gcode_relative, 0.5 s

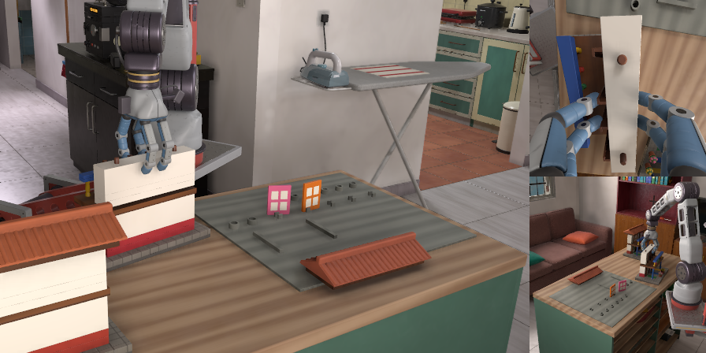R 493 -421 187, 0 0 -100, 94 -35 0, 44, tips 19 -29 146, 18 30 146, -18 30 146, -18 -29 146. Base. Camera 1217 -1428 603, -39 86 -34, 90 43 5

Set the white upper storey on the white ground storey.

G91 G1 X0.0 Y-0.1 Z-7.1 A0.0 B0.0 C0.0 S48.0
M100 (thumb) 0.0 -20.0 5.1
M100 (index) 0.0 26.8 7.8
M100 (middle) 0.0 25.5 7.7
M100 (ring) 0.0 -27.1 7.3
